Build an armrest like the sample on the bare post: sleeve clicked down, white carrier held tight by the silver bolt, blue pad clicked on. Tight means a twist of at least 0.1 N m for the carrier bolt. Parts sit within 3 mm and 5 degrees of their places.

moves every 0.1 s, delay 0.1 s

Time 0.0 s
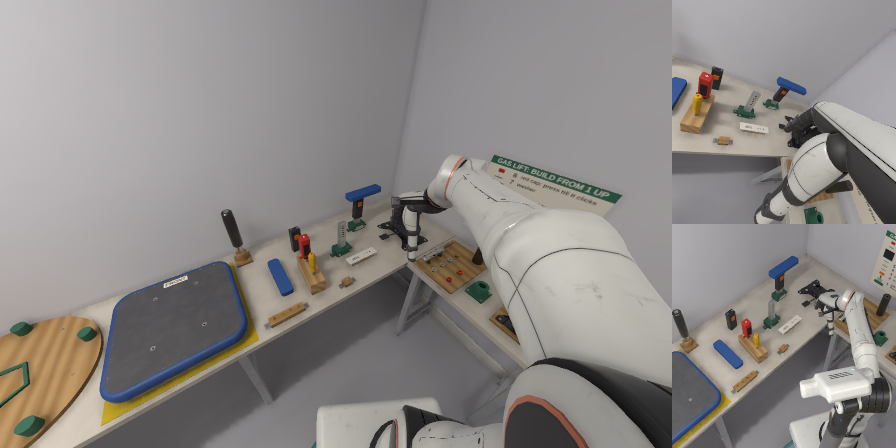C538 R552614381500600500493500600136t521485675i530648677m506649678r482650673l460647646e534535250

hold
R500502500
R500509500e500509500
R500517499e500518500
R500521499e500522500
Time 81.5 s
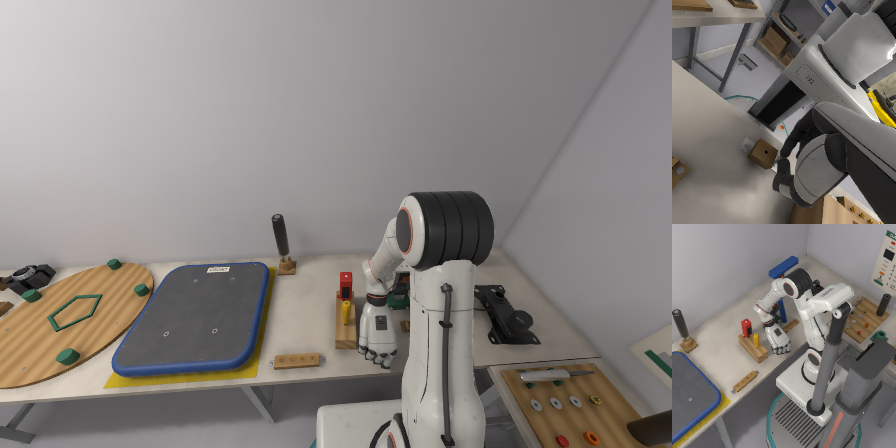C538 R535699333491600500506501400000t524553654i526577657m509562596r486559586l470557577e535548310

R499493500
R500493500
R500495500499500500500
R500498499
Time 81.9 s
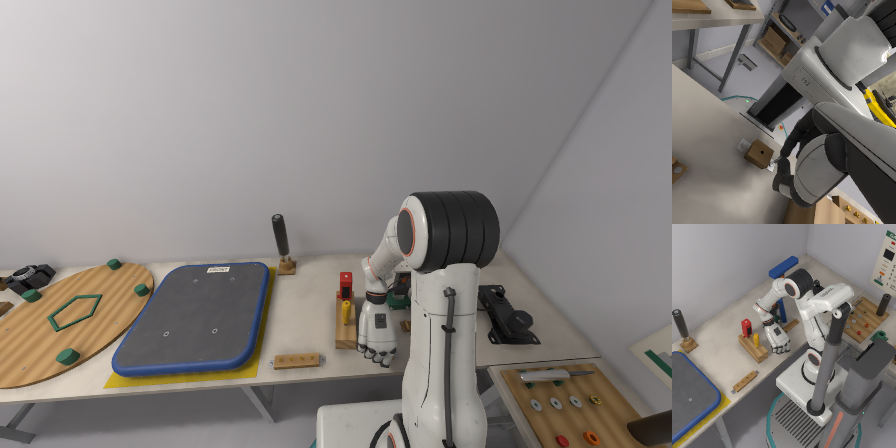C538 R534696333491600500506501400000t524553654i526577657m509562596r486559586l470557577e535547308

hold
R501500499t500502500i500497499
hold
hold
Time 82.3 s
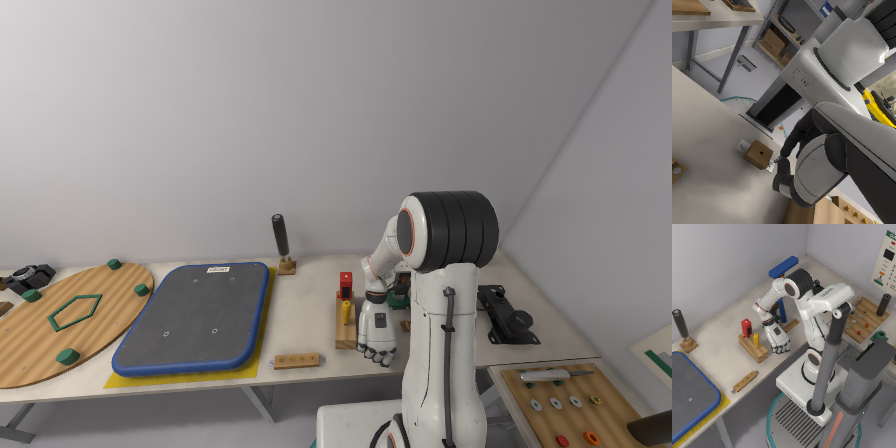C538 R534696333491600499507500400000t524553654i526577657m509562596r486559586l470557577e535547308

R501489500
R502477502500499500500
R505465507499495501500
R509458514497490501500
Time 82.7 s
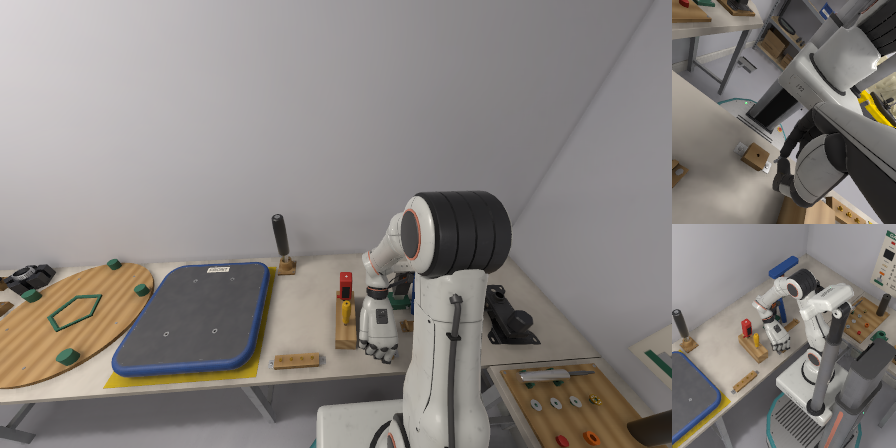C538 R534691333491600500507500400000t524553655i526577657m509562596r486559586l470557577e535545304

R515451523496486501500
R519448530496483500500i501497498
R521449534497481500500t501503499i501495498
R522450536498479499500m500501499r499500499l500501499
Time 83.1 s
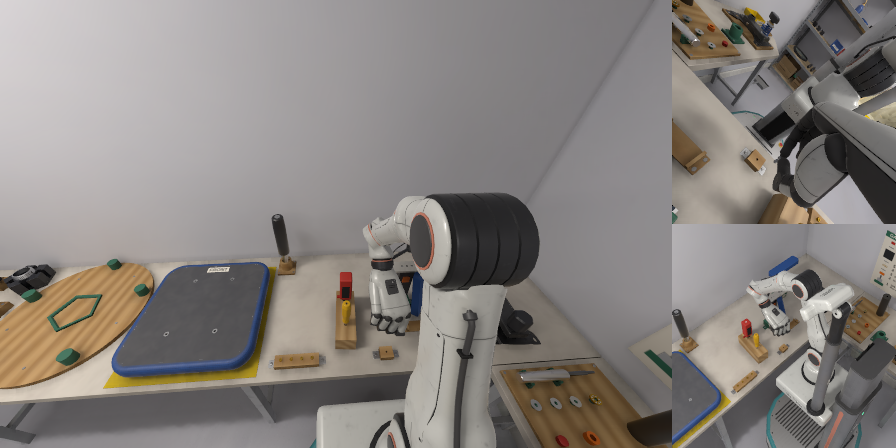C538 R541668344490599493530496405000t523553655i526577657m509562596r486559586l470557577e536542298

R523452537499479499500i501495497m500501498r499500498
R523452538499479499500i501496497r499501498l500501498
R523455540499479498500t500504498m500500498r500501498
R523459542499478498500m500500499
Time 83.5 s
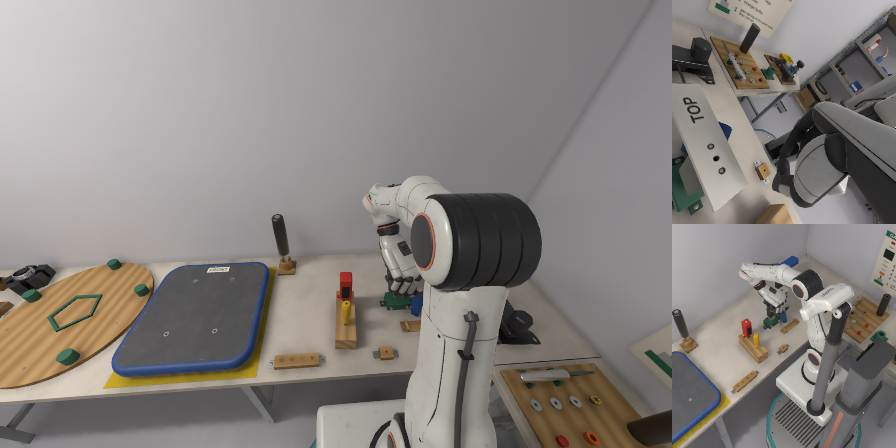C538 R550649357491599489554495416000t524552655i527576657m509563594r486559584l469558576e536542297

R520469540498480498500
R518479537497482497500
R514493530497485497500
R510503522498489498500
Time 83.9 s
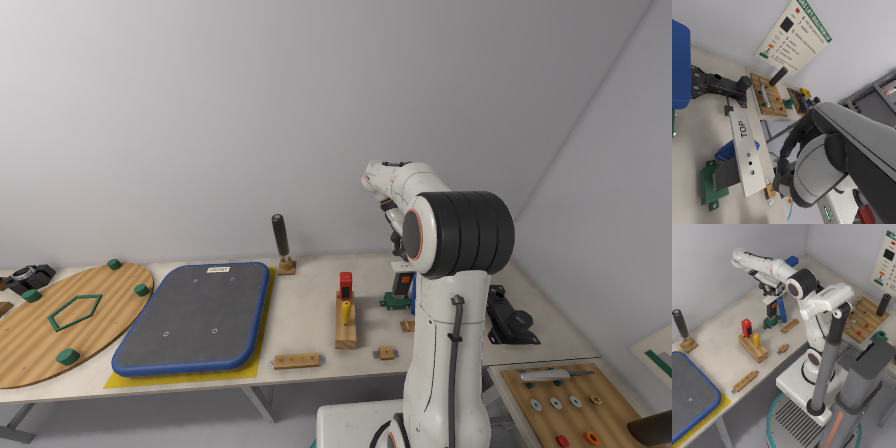C538 R560635376498598483578491438000t523552655i527576657m509563593r486560583l469558575e536545304

R505512512499494498500
R502516504500497499500
R501514500
R501510499
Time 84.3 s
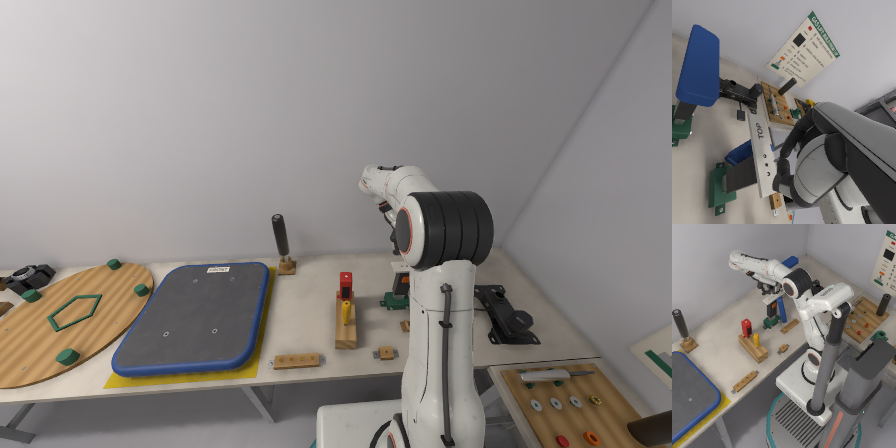C538 R562640380501598480583488445000t523552655i527576657m509563593r486560583l469558575e535548309

Rt501504498i500497499
R500501499i500498499m500500501r500500501l501500501
Rm500500502r500499502l501499501
Rl501499502
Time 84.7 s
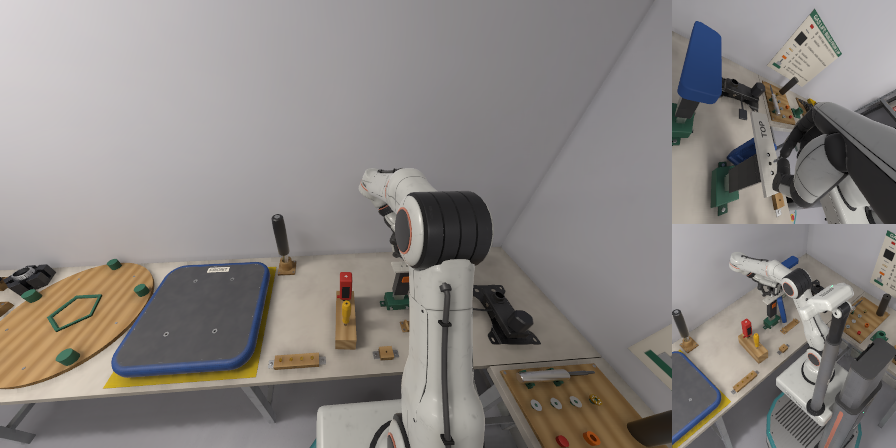C538 R562642381501598481583488445000t524553655i526576657m509563593r486560583l469558575e535548310

R500500499501500500500m500500502
R501502498504500502500
R501503498507500503500
R501502499506500503500
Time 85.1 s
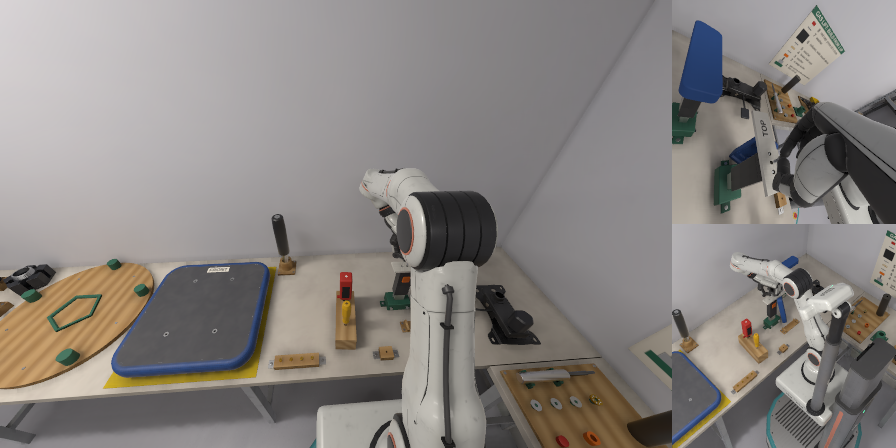C538 R562643381499599484583492445000t524553655i526577657m509562596r486559585l470557577e535548309

R500501500504501502500
R500501500
R500500499501500500500
hold
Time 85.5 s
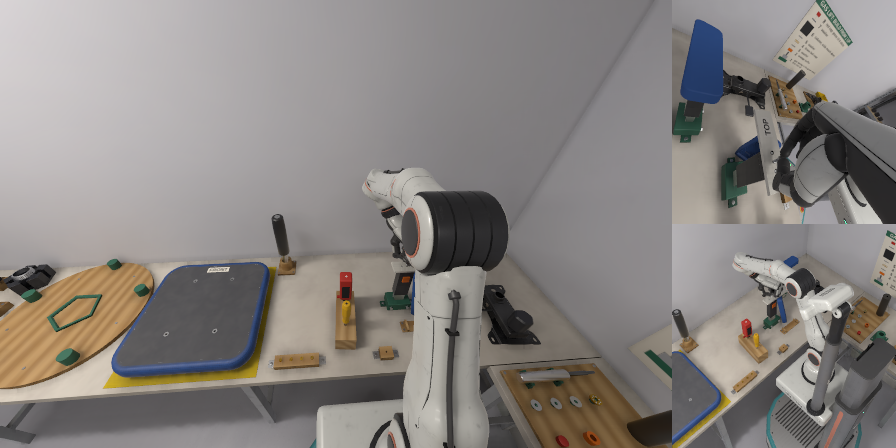C538 R562644381497599489582496444000t524553655i526577657m509562596r486559585l470557577e536546306

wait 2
R501500499
R501500498
R501500498
R501500498
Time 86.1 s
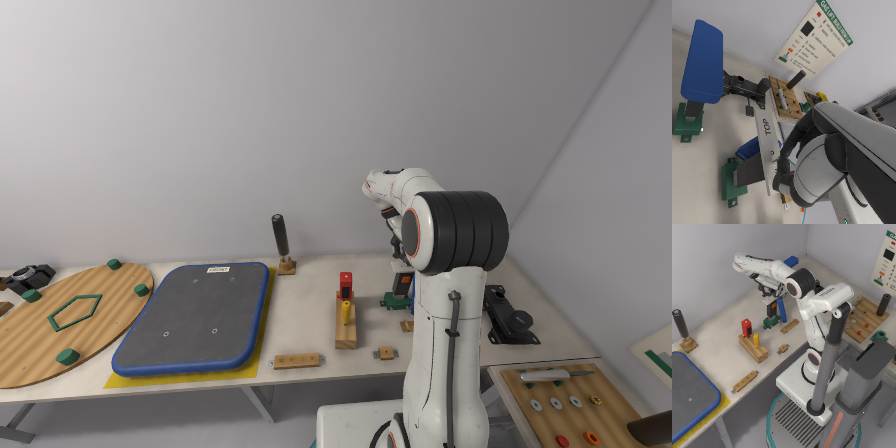C538 R562644381497599489583496444000t524553655i526577657m509562596r486559585l470557577e536546306

R501501498
hold
R500500498
R500501498
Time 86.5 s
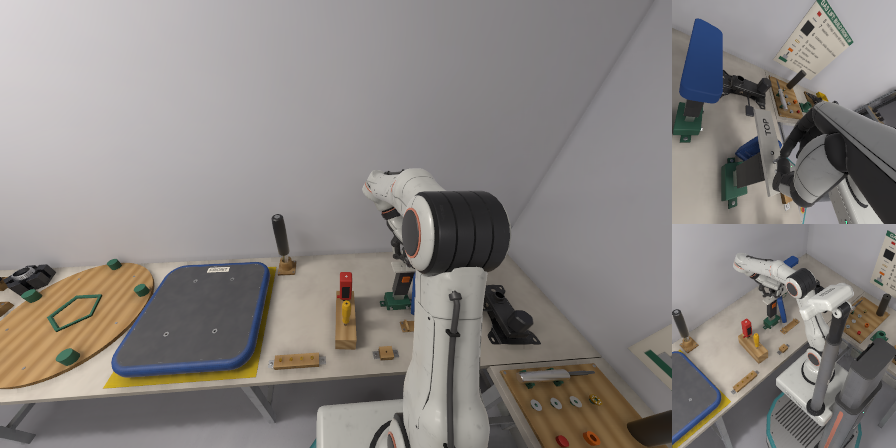C538 R562645381497599490583496444000t524553655i526577657m509562596r486559585l470557577e536546305

hold
R501501499
hold
R500501499
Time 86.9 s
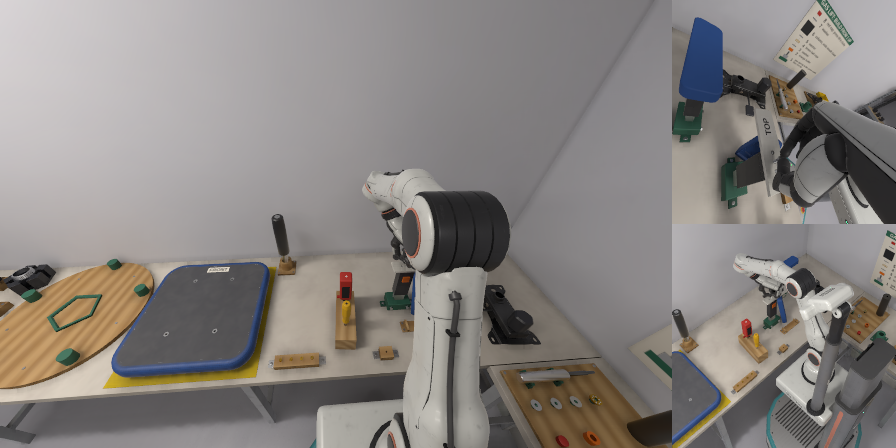C538 R562645381497599490583496444000t524553655i526577657m509562596r486559585l470557577e536546306

R500501499
R500502499
R500502499
R500502499
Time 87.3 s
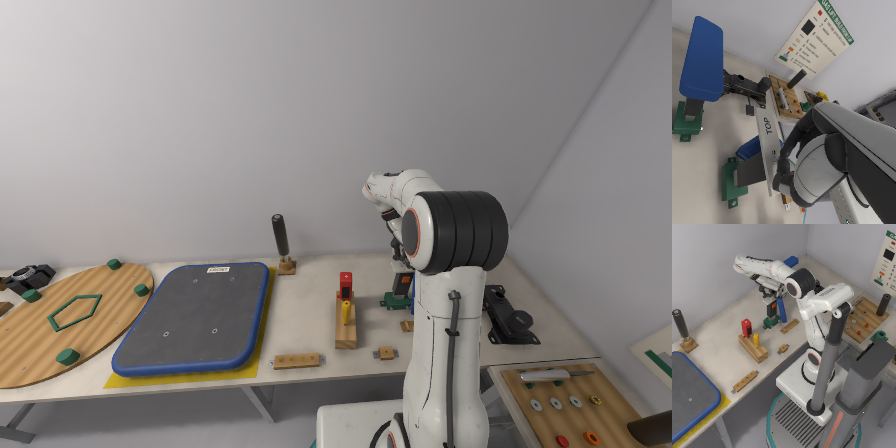C538 R562646381497599489583496444000t524553655i526577657m509562596r486559585l470557577e536546306

hold
R501500499
R501499499
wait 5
Rt500502499r500500501
R501500499t500501500i500499500r500500501
Rt500499500i500501500r500500499
R501499499t500498500i500502500r500500499
R501498499t500497500i499503500
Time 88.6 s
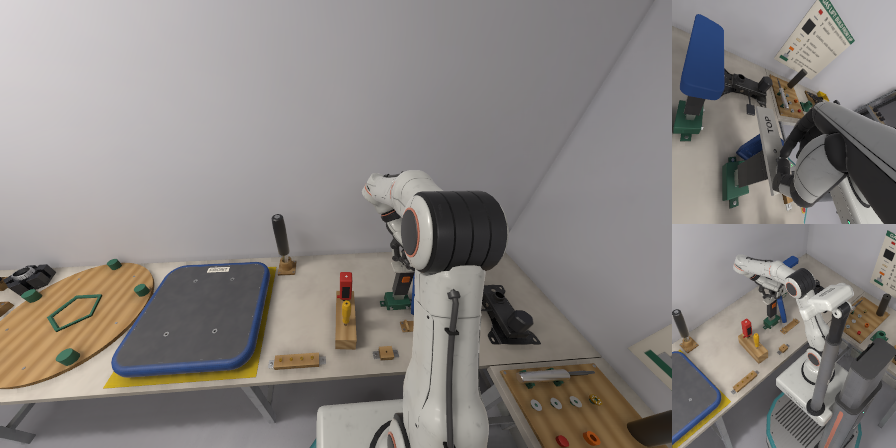C538 R562647381497599490583496444000t524553655i526576657m509562596r486559586l470557577e536546306

R500497499t500497500i499505500m500500501r500500501l500500501
R500494499t501494500i499508500m500499504r500500503l500499502
R500490499t501497500m500499507r499501504l500499505
R500484499m499500507r499501504l501499505
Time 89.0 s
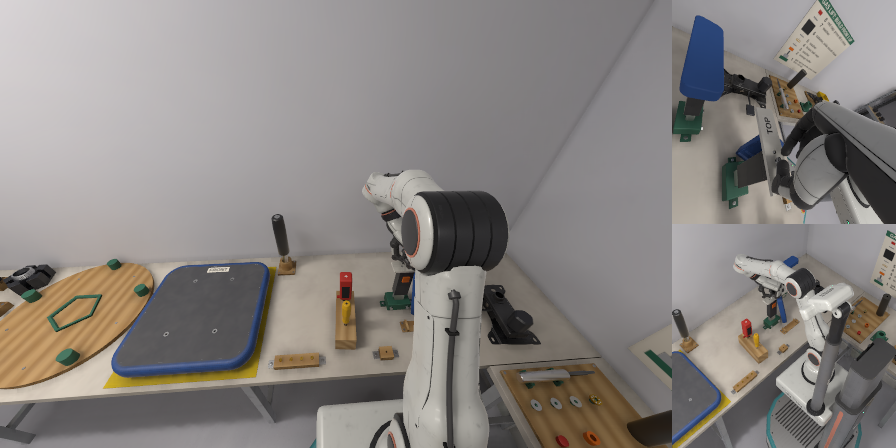C538 R562646381497599489583496444001t524550655i526581657m509562596r486559586l469557578e536546306

R500481499m499500503r500500503l501499503
R500481499m500500503r500500502l501500502
R501484499m500500502r500499502l500500502
R501491499r500499502
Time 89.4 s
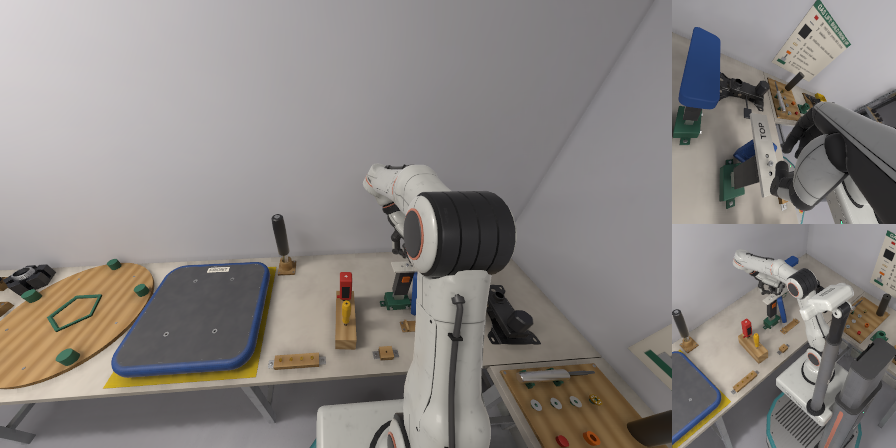C538 R562639381497599490583496444006t524547655i525586657m509561603r486559591l470555583e536545304

R500497499
Rr500499501
Rr500499501
Rr500499501
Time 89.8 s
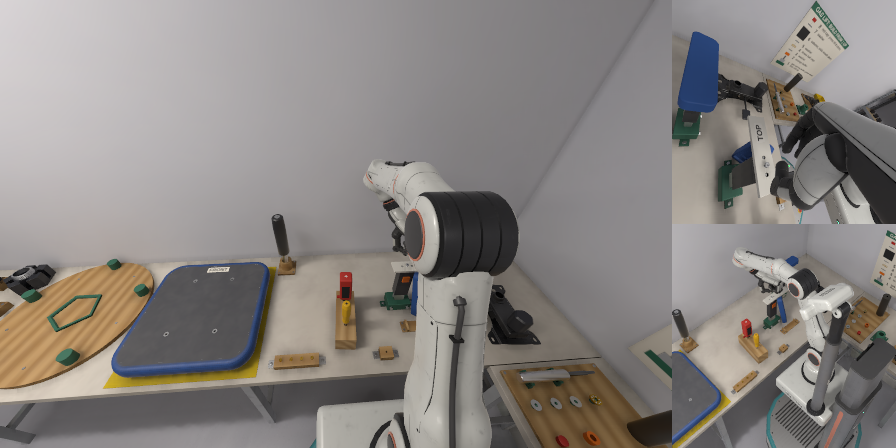C538 R562636381497599490583496444006t524547655i525587657m509561605r486558593l469556585e536544303

Rt500496505i500504504m500500506
Rt500479517i498524518m498507531
Rt500459522i501546521m497537561
Rt500450515i504553512m499571563
Rt499460504i508534502m502572540
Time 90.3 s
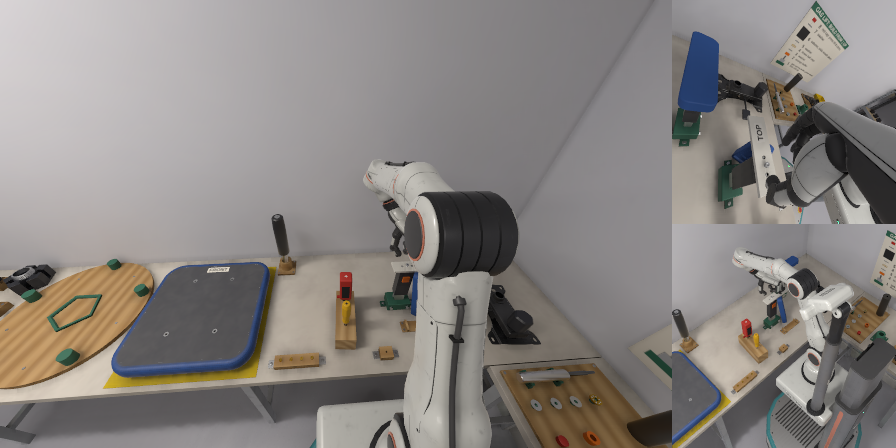C538 R562637381497599490583496444063t524517676i525623678m507579654r486557594l469556585e536544303

Rt497478498i508516498m502549512
Rt497490497i505505499m502525500
Rt498496499
Rm500506500
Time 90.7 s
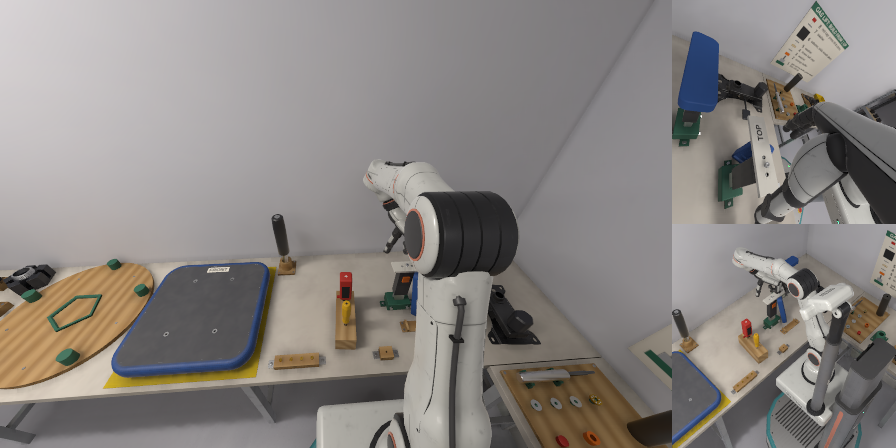C538 R562637381497599490583496444136t522486675i533648677m509646678r486557594l469556585e536544303

Rt500499500
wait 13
Rt500504501i500498501m500499500
R497498498501499500500t500510501i500490501m500494499
R492498497501497500500t500515501i500485501m500488500
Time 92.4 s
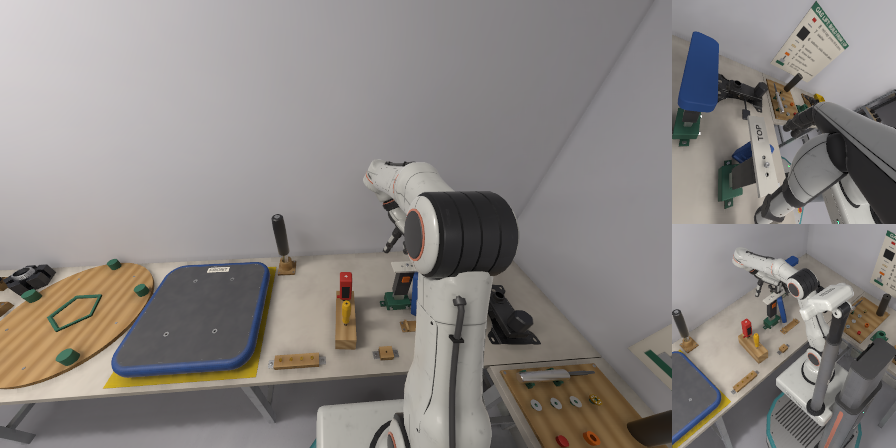C538 R562637381497599490583496444136t521485675i534649677m509649678r486557594l469556585e536544303

R486497495501495500500t500513500i500488500m500488500
R481497494501494500500t500512500i500490500m500487500
R475496492501492500500t500513500i500488500m500488500
R471497491501491500500t500515500i500488500m500488500
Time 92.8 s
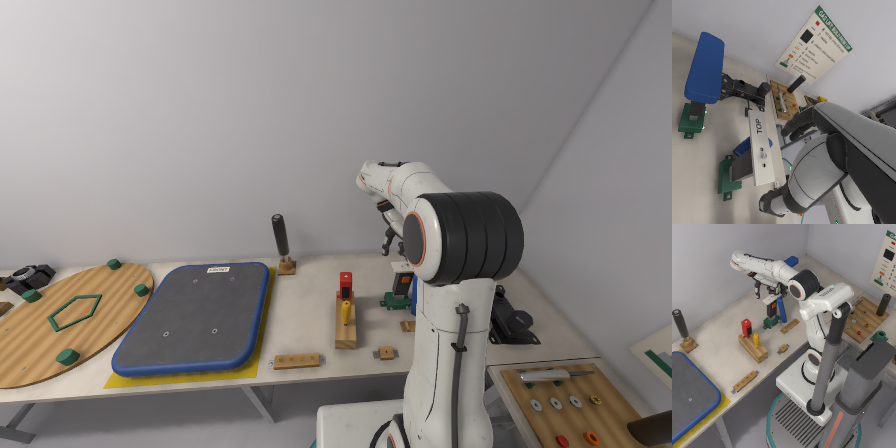C538 R556636379498600491586497449111t521502676i533633678m509635678r486557594l469556585e534543299

R469498491502490501500t500513500i500489500m500488500
R469499491502490501500t500510500i500489500m500488500
R469498490501490501500t500503500i500495500m500489500
R469498491501490500500t500502500i500495500m500495500
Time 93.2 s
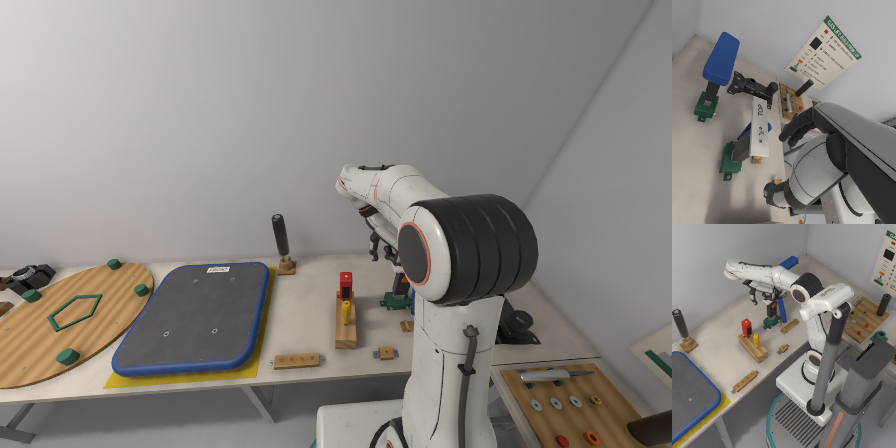C538 R543635376499600493593498463079t521518677i533617678m509620678r486557594l469556585e531540292

R469499491502490501500t500498500i500499500m501500500
R469499491502490501500t500509499i500494499m500497499r500500498l501500498
R470499490502490501500t500501500i500499500m500498500r500500501l501500500
R470499490502490501500t500509500i500495500m500495500r500500499l501500499
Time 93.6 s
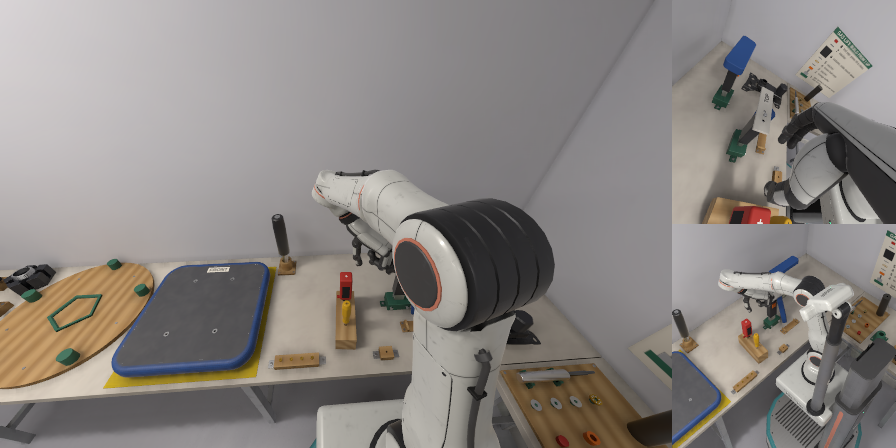C538 R530635373500600495597499477072t521520676i533612678m509615678r486557593l469556584e529538286

R471500490502490501500t500497500i500502500m500500501r500500501l500500501
R472499491502490501500
R476500492502492501500t500495500m500501500
R481499494501494502500
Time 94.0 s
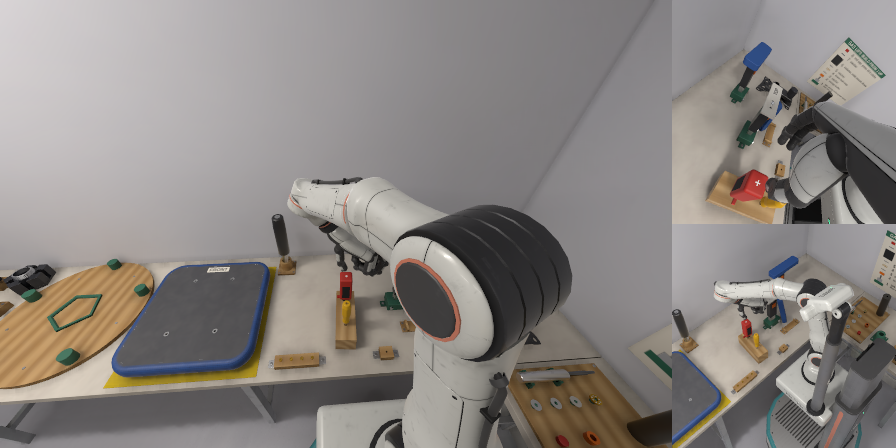C538 R516635369501600499600499493068t521523676i533611678m509612678r486557593l470556584e528537281

R487499495500495502500
R492499496501497501500
hold
R500499500
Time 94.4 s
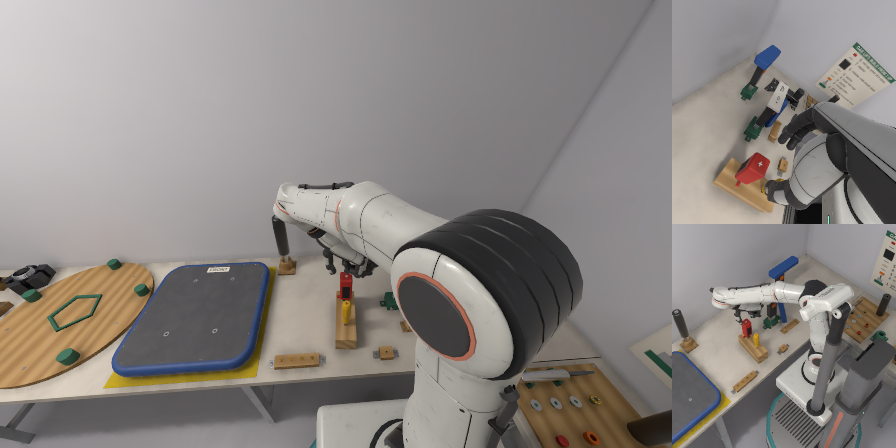C538 R510635367500600500600500500070t521521676i533612678m509612678r486557594l470556585e527537279

hold
hold
R501508504499501500500t500504500i500498500m500497500
R501517509499502500500t500506500i500496500m500495500
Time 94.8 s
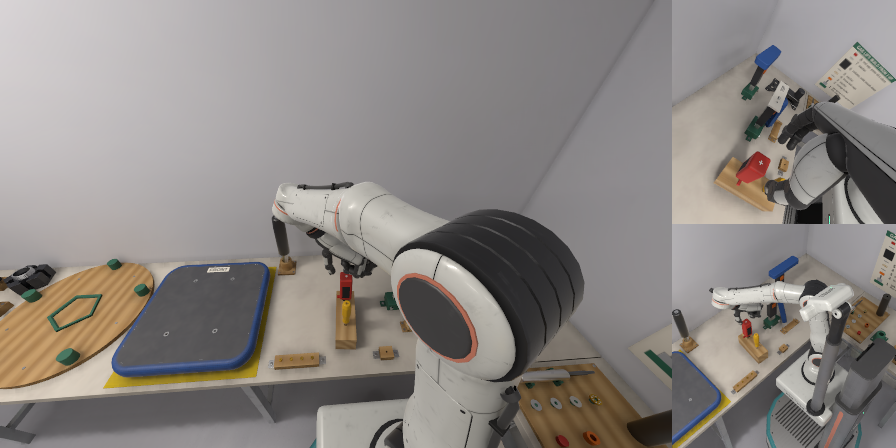C538 R509635367500600501600500500070t521521676i533612678m509612678r486557594l470556585e527537279

R501527512500502500500i500496500m500495500
R501532511500502500500t500504500i500496500m500495500
R501536506t500503500i500496500m500495500
R500536501t500503500i500496500m500495500
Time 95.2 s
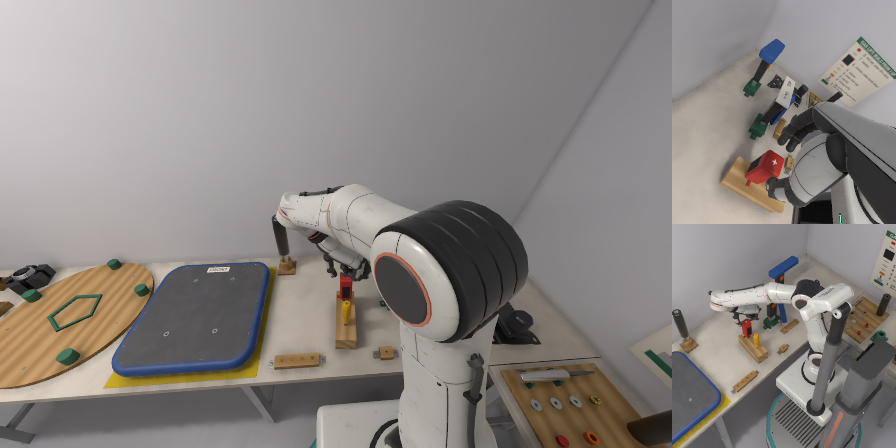C538 R509646372500600499600500497060t522526676i533608678m509606678r486557594l470556585e523539287

R501530498t500503500i500496500m500495500
R501522499t500504500i500496500m500495500
R501514499i500496500m500495500
R501507499t500504500i500496500m500495500
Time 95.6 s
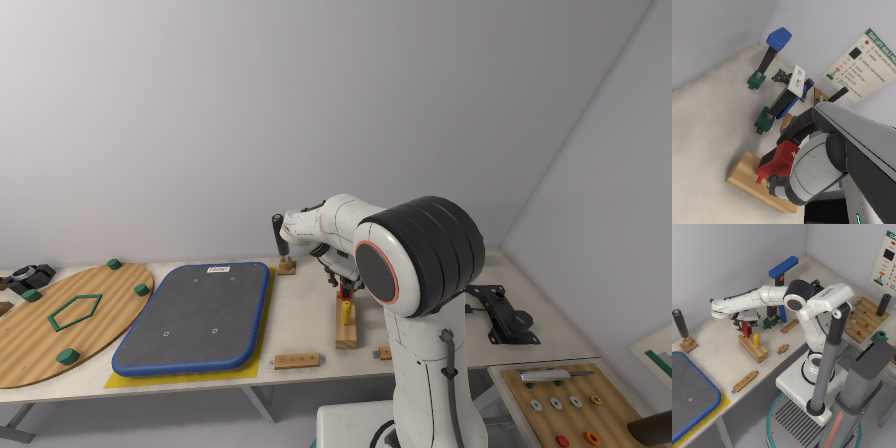C538 R509658372500600499600500497052t522529676i533604678m509601678r486557594l470556585e520542293

R501502499t499504500i500496500m500495500
Rt499504500i500496500m500501500
Rt500504500i500496500
Rt500499500i500496500
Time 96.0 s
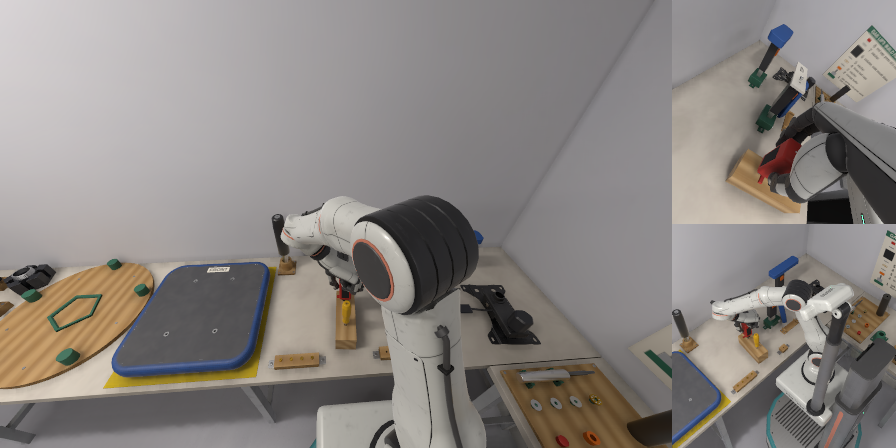C538 R509661372500600500600500497041t521534677i533598678m509596678r486557594l470556585e520542293

Ri501500500
Rt501516497i499494499m500492498r500500498l501500498
R501498499t503533491i498487497m499484495r500500496l501500496
R501494499t504544484i497479494m499479492r500500496
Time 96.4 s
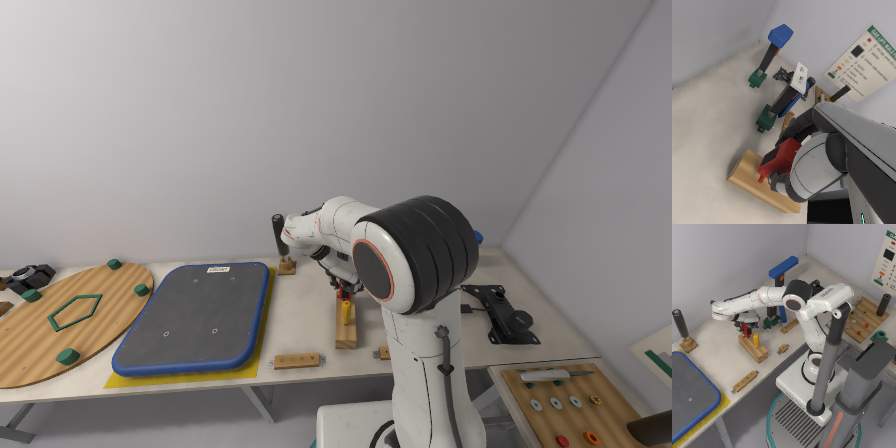C538 R509661372500600500600500497038t521537676i533596678m509596678r486557593l470556584e520542293

R501487500t504541485i498479493r500500496l501501496
R501478500t504541485i498477493m499478492r500500496l501501496
R501470499m499478491r500501496
R501462499r500501496l500501497
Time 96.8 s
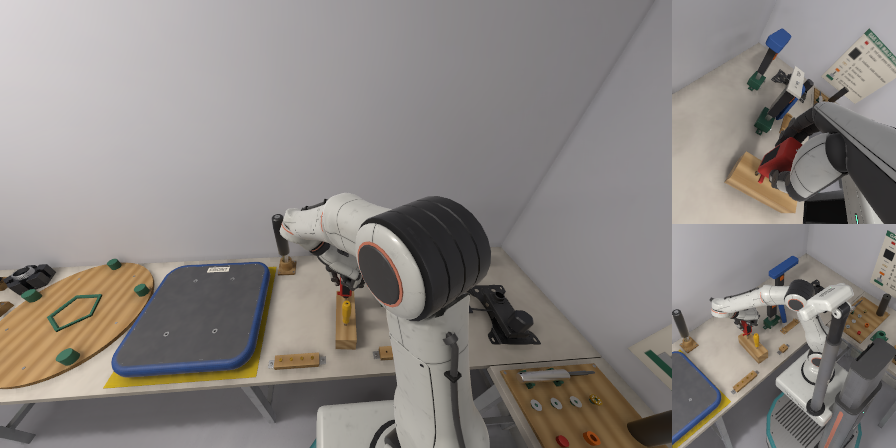C538 R509655372500600500600500497035t521539676i534596678m509595678r486557587l470557578e521541291

R502457501r500501496l500501497
R510454506
R520454512500498500500t504542484r499501496l500501497
R531454518500496500500
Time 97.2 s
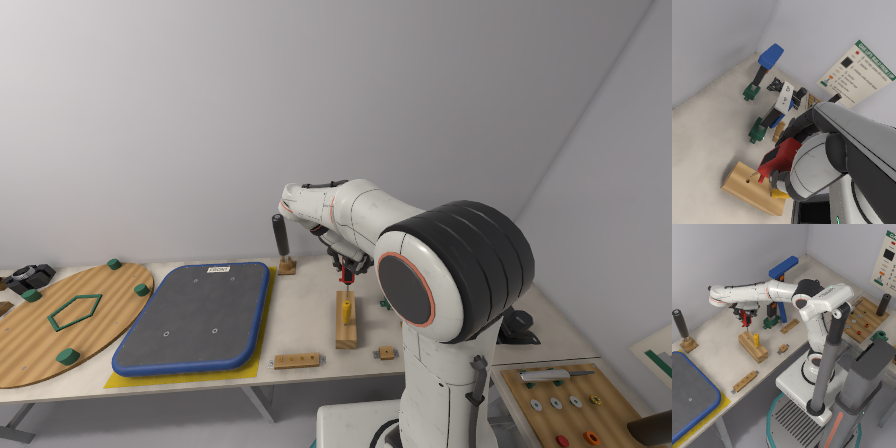C538 R512637374500600500600500497035t521539676i534595678m509595678r486558583l470558575e525538285

R540455523500496500500
R546458525500496500500r500502499l500501499
R548461526501495499500
R551462524502495499500
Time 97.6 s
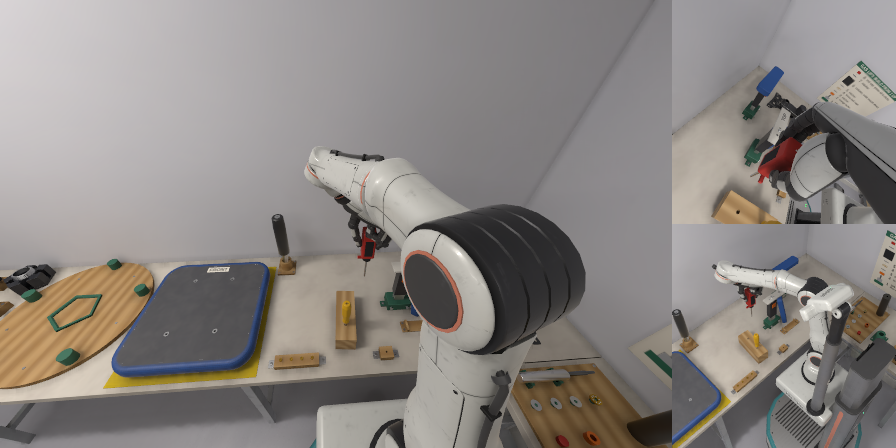C538 R529618384499600499600501504035t521539676i534595678m509595678r486559580l469559573e530537282

R553463520502495499500r499502499
R554466510502495499500
R554471501502496499500
R548479492501497499500
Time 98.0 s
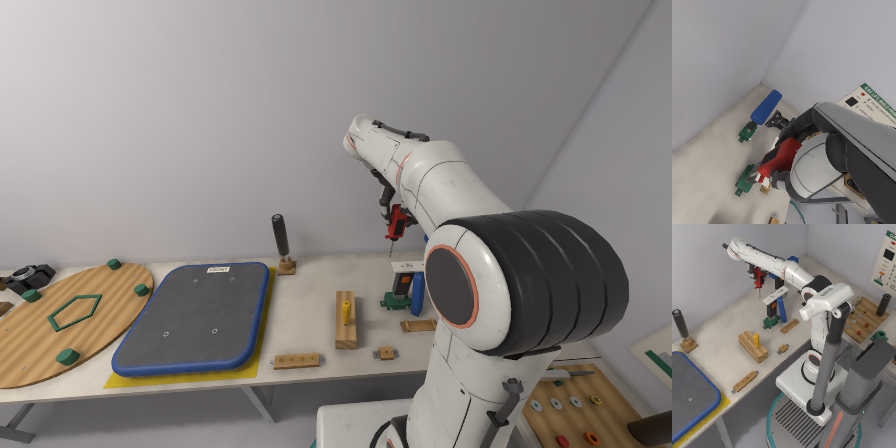C538 R552603391499600500599501512035t521539676i534595678m509595678r485561580l469560572e534536281

R539487488500497499500
R527494488
R518497491500499498500
R509498495
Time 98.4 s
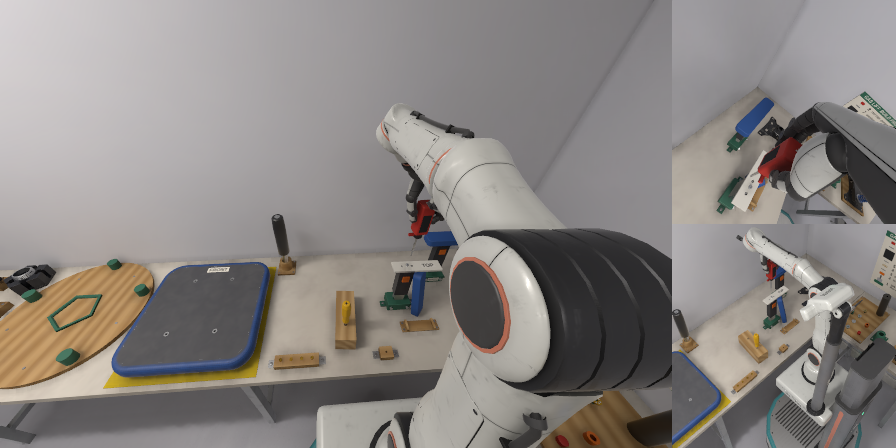C538 R567599387498600500599502515035t521539676i534595678m509595678r485561580l469560572e537535274

hold
hold
hold
hold
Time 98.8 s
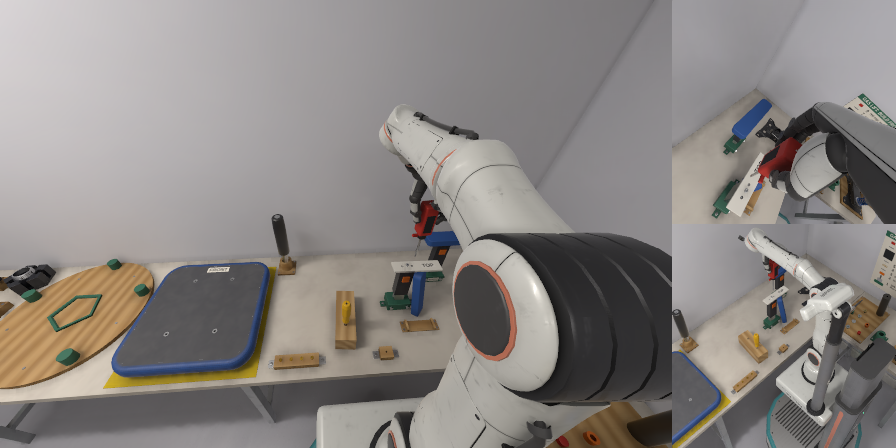C538 R569599386500600500599500515035t521539676i534595678m509595678r485561580l469560572e537535273

R497499497
R493500495
R489501492
R488501491499500500500
